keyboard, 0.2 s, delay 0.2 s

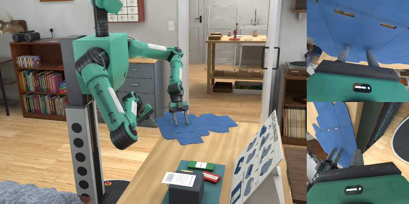R -20 701 1642, 61 79 10, -78 61 -14, 0. L 136 715 1696, 14 81 -57, 97 0 23, 55. Base. Camera 1563, -1 32 95, 100 4 0

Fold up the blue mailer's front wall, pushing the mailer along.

R> s1
